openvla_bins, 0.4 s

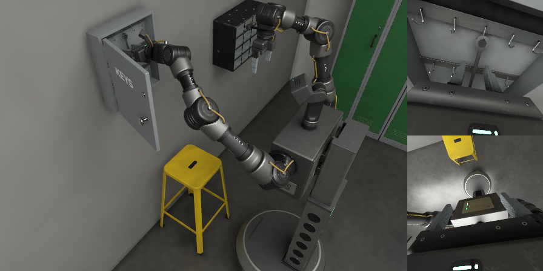R 240 -299 1326, 0 72 69, 59 -56 58, 110. L -311 -366 1341, -79 -24 56, 58 -57 58, 40. Camera 2110, 0 -72 -70

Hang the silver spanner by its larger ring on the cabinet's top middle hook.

128 128 128 128 128 128 255 159 143 111 133 122 134 92
